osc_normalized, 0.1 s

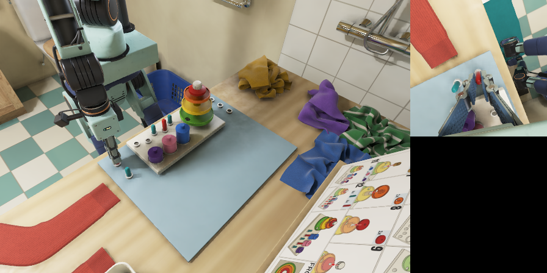R 353 -201 53, 0 1 -100, -99 16 1, 13. Base. Camera 839 -351 634, -46 50 -74, 70 71 4

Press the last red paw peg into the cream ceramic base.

[0.000, 0.000, 0.000, 0.000, 0.000, 0.000, 1.00, 0.000, 0.000, 0.000]
